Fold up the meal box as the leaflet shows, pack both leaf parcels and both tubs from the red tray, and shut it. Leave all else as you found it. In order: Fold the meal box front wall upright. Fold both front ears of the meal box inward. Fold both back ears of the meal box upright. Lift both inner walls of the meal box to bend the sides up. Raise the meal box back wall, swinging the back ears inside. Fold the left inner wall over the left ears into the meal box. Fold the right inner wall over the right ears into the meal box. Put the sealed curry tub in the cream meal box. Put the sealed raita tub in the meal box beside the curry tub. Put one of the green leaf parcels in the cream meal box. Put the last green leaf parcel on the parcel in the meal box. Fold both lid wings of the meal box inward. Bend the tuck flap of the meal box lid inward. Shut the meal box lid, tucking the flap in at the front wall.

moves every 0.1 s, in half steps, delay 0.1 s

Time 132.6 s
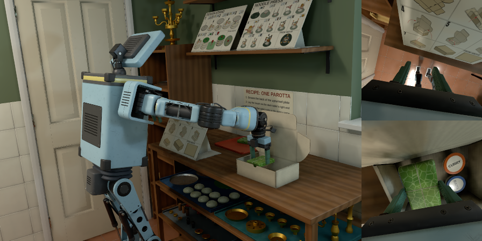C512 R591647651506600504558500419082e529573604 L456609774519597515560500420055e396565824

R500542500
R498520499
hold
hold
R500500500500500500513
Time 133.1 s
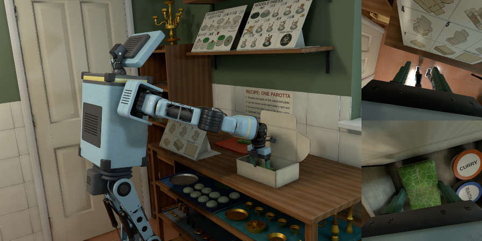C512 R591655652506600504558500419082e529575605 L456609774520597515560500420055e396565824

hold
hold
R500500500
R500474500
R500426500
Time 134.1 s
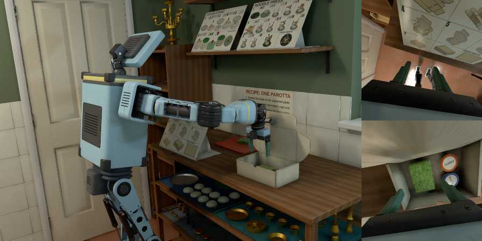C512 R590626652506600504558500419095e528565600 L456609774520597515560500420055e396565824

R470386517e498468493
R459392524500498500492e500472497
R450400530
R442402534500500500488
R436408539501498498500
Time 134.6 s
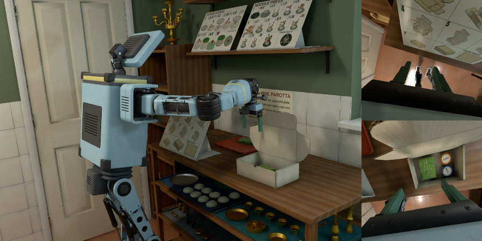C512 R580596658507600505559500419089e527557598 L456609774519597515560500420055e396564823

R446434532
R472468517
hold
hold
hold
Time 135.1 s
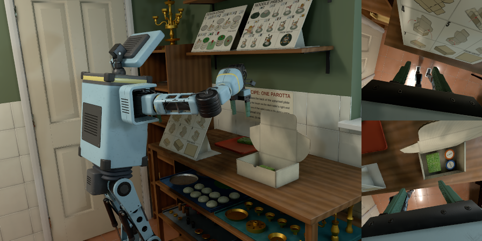C512 R571585663508600505560499420083e527556599 L456609774520597515560500420055e396564823

hold
hold
B500500503
B500499510
B501498521
B502497532
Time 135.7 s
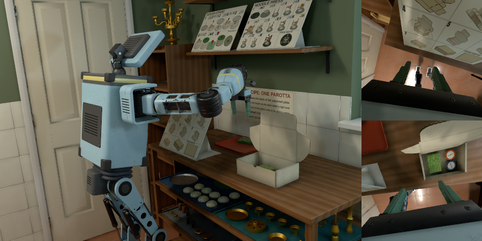C512 R572585666508600505561500421083e530556602 L455609774519597515562500421055e392564823

B502496543
B503495552
B503494560
B503493566
B503493572
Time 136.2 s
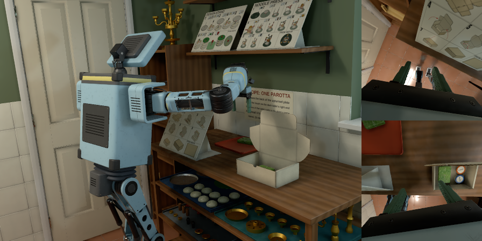C512 R576585695506600507575500434083e549556626 L441609779516597518575500434055e369564814

B504493577
B504493580
B504492580
B504492579
B504493576
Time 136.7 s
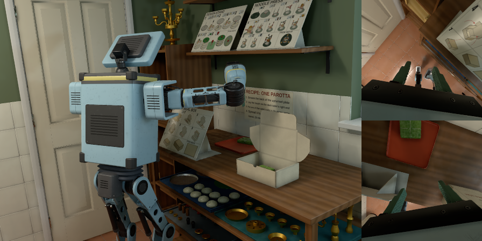C512 R572585739504600508591500458083e566556666 L418609781510597522591500458055e339564794

B504493572
B504493568
B503494560
B503495552
B502496543
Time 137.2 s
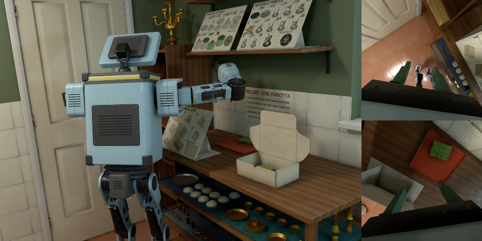C512 R559585775502600509598500482083e570556701 L399609778504597524598500482055e320564771

B501497533
B501498522
B501499511
hold
hold
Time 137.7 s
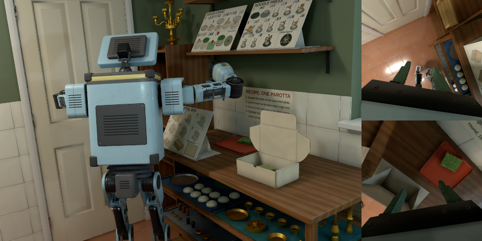C512 R551585788501600509600500491083e570556712 L392609775502597524600500491055e315564764

hold
hold
hold
R538518501502476502503
R576536499504452504505
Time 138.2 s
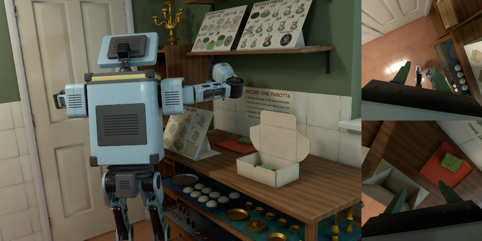C512 R554586788500600510600500498086e570556711 L392609775502597524600500491055e315564764

R594544498505444506500
R592544498507442505503
R590544498508442503500
R588546498510442501500
R584554498512442501500
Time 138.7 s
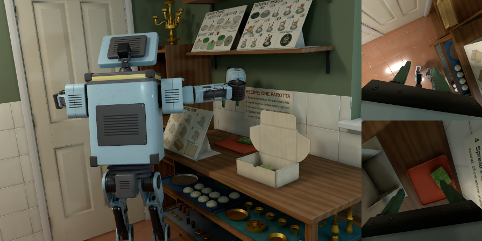C512 R579598787489599513587503549091e572559705 L392609775502597524600500491055e315564764

R578562499512446501505
R572572500508462501500
R562580500504480500503
R548588502
R536594501e492522523
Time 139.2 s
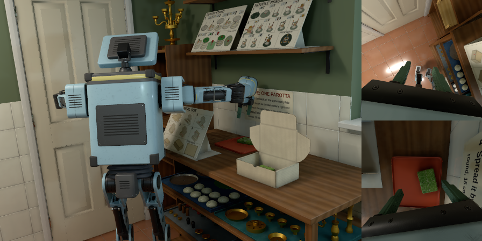C512 R597618787484598515569500572099e571564709 L392609775502597524600500491055e315564764

R524600500
R516594501
R506560501
R500520502502500500503
hold
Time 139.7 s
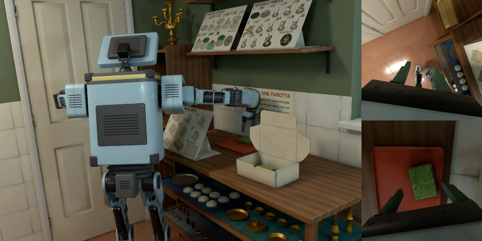C512 R600637787484598515569500572102e569570714 L393609775502597524600500491055e315564764

hold
hold
hold
R500530500
R500558502
R498572502
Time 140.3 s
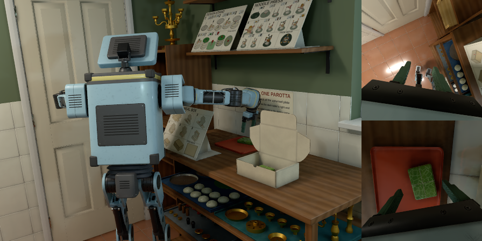C512 R600641786484598515569500572102e568573715 L392609775502597524600500491055e315564764

R500568502
R500554500
R500534500500500500475
R500518500
R500508500
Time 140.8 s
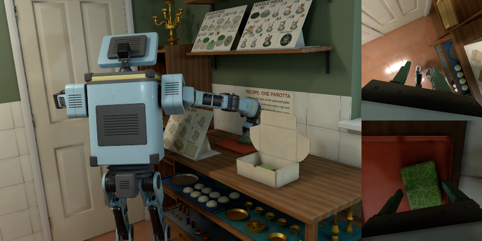C512 R600654787484598515569500572086e564578719 L392609775502597524600500491055e315564764

R500506500
hold
hold
R500450500
R500396500e529446463
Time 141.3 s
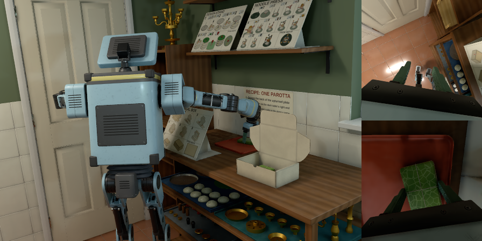C512 R600652787484598515569500573082e565577718 L392609775502597524600500491055e315565764

R498364500e529434461
R490368497
R478372500500504500500
R464376501498512500500
R444386503496530498500
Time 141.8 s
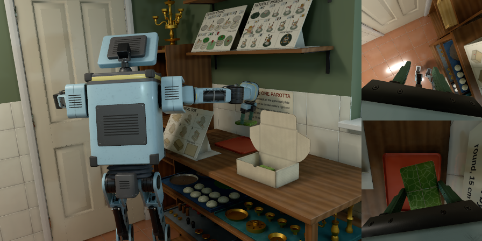C512 R596617787485598516572500569082e571563708 L393609775502597524600500491055e315565764

R426396503496548498500
R408410504498556500500
R398424503500558500500
R390438506500558500500
R386444506500558502500
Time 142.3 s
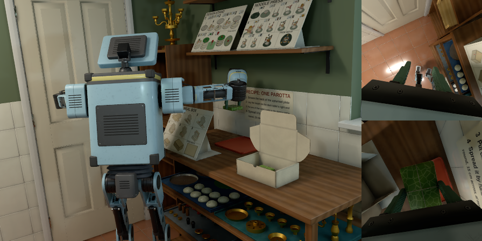C512 R572595788496598519596499527082e573558702 L393609775502597524600500491055e315565764

R384446506502556504500e494486525
R392448506504554502500e493484529
R430466502502534502500
R474490500500512502500
hold
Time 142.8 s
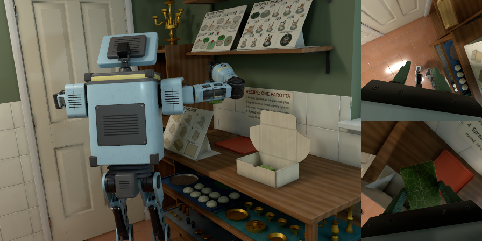C512 R550585789502598522600500490082e571556707 L392609775502597524600500491055e315564764

hold
hold
hold
R498500500
hold
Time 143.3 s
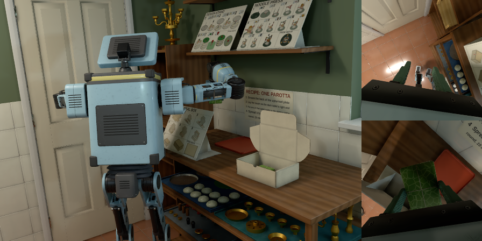C512 R550585789502598522600500491082e571556707 L392609775502597524600500491055e315564764

hold
hold
B500500497
B498501489
B496502478
R500498498 B494503467
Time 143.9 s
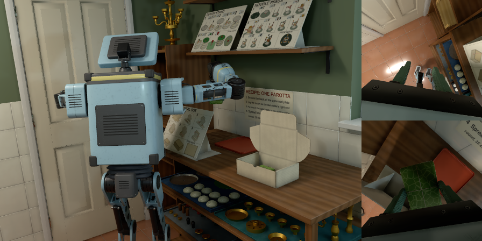C512 R553585785503598521599500488082e571556702 L395609776503597524599500488055e317564767

B493504456
B491504447
B490505438
B489506432
B488507426
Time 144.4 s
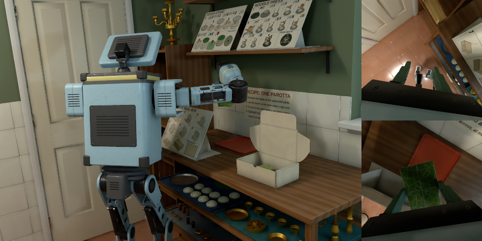C512 R567585752507598521595500468082e568556668 L410609776508597523595500468055e332564783

B487507422
B487507421
B487507421
B487507424
B488506426
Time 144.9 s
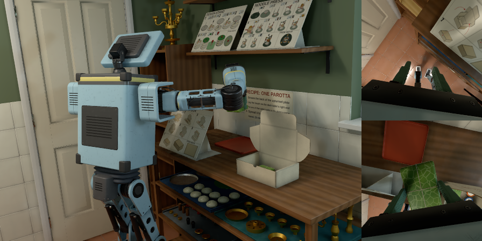C512 R575585703513598518581500442082e551556622 L431609771514597520582500442055e359564800

B489506431
B490505438
B491504447
B493503458
B494503467
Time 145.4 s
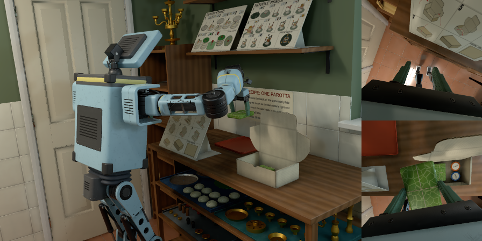C512 R571585666516598515567500425082e531556592 L446609764518597516567500426055e381564808

B496502478
B498501490
hold
hold
hold
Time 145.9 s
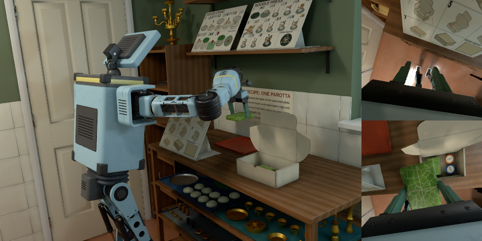C512 R569585660517598514564500423082e526556587 L448609762519597516564500423055e385564808

hold
hold
R531530487500502500500
R563564477500504500500
R573586472500504500500
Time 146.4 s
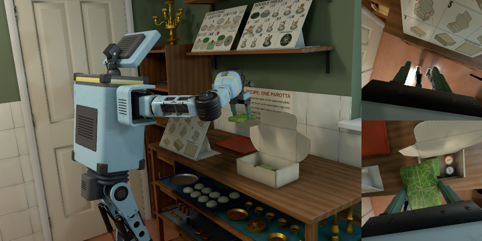C512 R575591657517598514563500422082e526558587 L448609762519597516564500423055e385564808

R565588476500504500500
R555594478500506500500
R545598483
R534606487500504497500
R524608494500504497500
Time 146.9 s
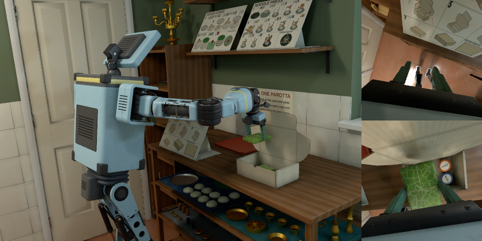C512 R589617652517598513560500420082e527564589 L448609762519597516564500423055e385564808

R514612496500504500500e504524511
R505608497
R500596500
R499578502
R500558500
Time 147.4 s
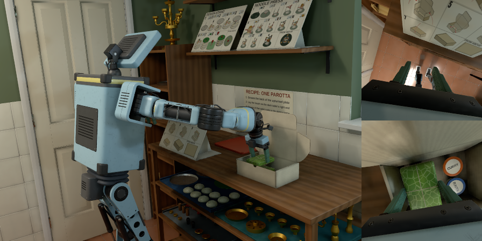C512 R591644652517598513558500419082e528571592 L448609762519597516564500423055e385564809

R500538500
R498518499
hold
hold
R500500500
R500502500500500500513 L502500501500502500500
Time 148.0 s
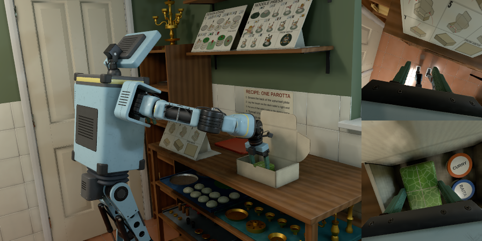C512 R591649651518598513558500419082e528573593 L448609762519597516564500423055e385564809

L502494507500508500500
R500492500 L504488514499514502500
R500446500 L504484517500518503500
R499400502 L504484517500518503500
R495376503 L506486515499518502500
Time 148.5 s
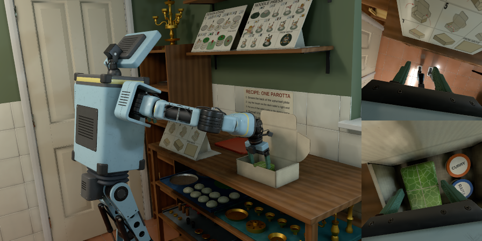C512 R591642652518598513558500419095e527570591 L449607765519597514555501417055e383563809

R488376505 L506488515499518502500
R476382516e498464490 L506486518500518503500
R459388528499498502500e499466494 L506484518500518503500
R439406543499488502500 L506486518499518502500
R421428554497476503496 L504488517499520502500
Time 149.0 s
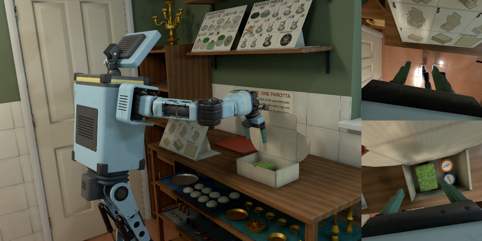C512 R584610656518598513560500420095e527561588 L451603769519598509540501409055e379561809

R408448564497468503500 L504484517500520500500
R401466569497466503488 L506484515500518500500
R397478571499464502500 L507486516500518500500
R393484572499464502491e516496531 L507486516500518500500
R394488571499464502500e518494541 L504486517499518502500
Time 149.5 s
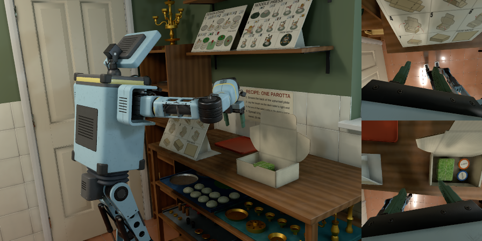C512 R559599674513598516581499441075e530560594 L452599773520598505523500403055e377560810

R396488572499464502491 L504486517499518502500
R396486572500464503500 L504486517500518500500
R393486572500464503491 L506486518500518500500
R394484571502466501500 L506484518500520500500
R404486566503468500500e517492577 L504488514500518500500
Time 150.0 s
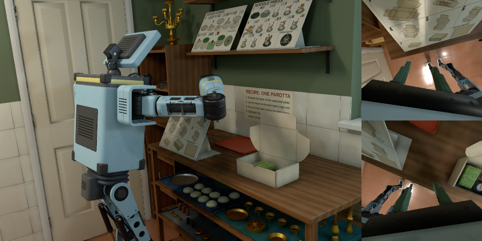C512 R530595693506598518595500470055e535560610 L454595778520598501506500400055e375558810

R439492543502478501500 L504492508500510500500
R477498515
hold
hold
hold
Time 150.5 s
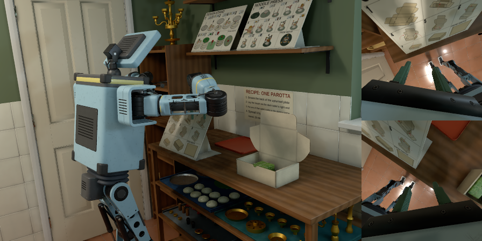C512 R520594700503598519598500482055e537559617 L454594779520598500500500400055e375558810

hold
L499500502
L500500503
hold
hold
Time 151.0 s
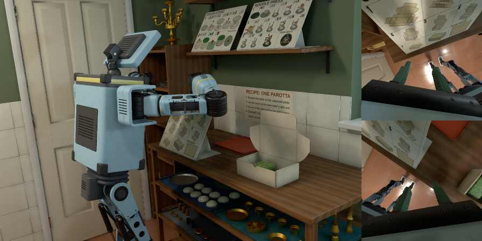C512 R520594700503598520598500482055e537559617 L454594780520598500500500400055e375558810

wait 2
B500498500
B500495500
L500500500 B499491500
B499489500
B499487500
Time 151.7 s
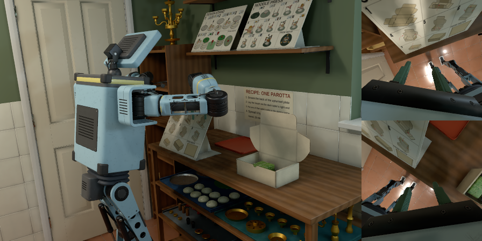C512 R521594698503598519598500482055e538559614 L455594778520598499500499400055e377558807

B499484500
B498481499
B498479499
B498477499
B498475500
